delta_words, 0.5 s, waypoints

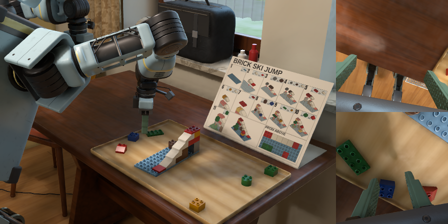R -72 646 1364, -5 100 -1, 4 -1 -100, 42. L -321 466 1524, 0 100 0, 80 0 -60, 110. Base. Camera 711, 1 39 92, 100 -2 0

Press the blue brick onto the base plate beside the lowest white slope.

R left 37 down 13 away 18 cw 25 tipright 3 L right 0 B500500500
